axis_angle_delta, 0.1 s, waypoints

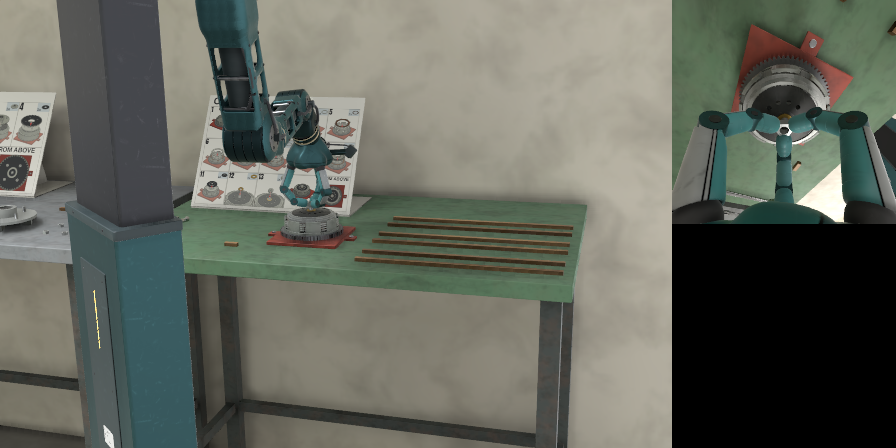R 409 287 919, 0 0 -100, -84 -55 0, 12, tips 0 -14 135, 13 7 136, -12 7 136. Base. Camera -596 -1363 1404, 52 81 -26, 83 -55 -3

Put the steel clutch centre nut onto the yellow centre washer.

position: 0.0 0.0 -0.3; gripper: 0.0; thumb: 0.0 0.4 -0.2; index: -0.6 -0.4 -0.4; middle: 0.6 -0.4 -0.4
base: 0.0 0.0 0.0
